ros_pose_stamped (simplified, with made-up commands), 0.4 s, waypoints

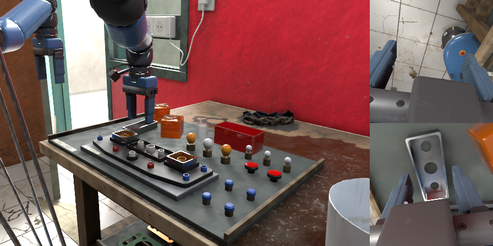R 504 136 54, 0 0 -100, 6 -100 0, 57. L 405 444 145, 0 0 -100, 0 -100 0, 94. Base. Camera -122 -510 320, 76 58 -30, 61 -79 3
right_pose: {position: {x: 0.5045, y: 0.1363, z: 0.0540}, orientation: {x: 0.999, y: 0.032, z: 0.000, w: 0.001}}
right_gripper: {position: 0.0573}
left_pose: {position: {x: 0.4054, y: 0.4435, z: 0.1454}, orientation: {x: -1.000, y: 0.000, z: 0.000, w: 0.000}}
left_gripper: {position: 0.0940}
base: {forward: 0.0000, left: 0.0000, turn_left: 0.000}

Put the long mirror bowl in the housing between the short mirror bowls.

right_pose: {position: {x: 0.5045, y: 0.1379, z: 0.0342}, orientation: {x: 0.999, y: 0.037, z: 0.000, w: 0.001}}
left_pose: {position: {x: 0.4054, y: 0.4436, z: 0.1455}, orientation: {x: -1.000, y: 0.000, z: 0.000, w: 0.000}}
base: {forward: 0.0001, left: 0.0001, turn_left: 0.000}
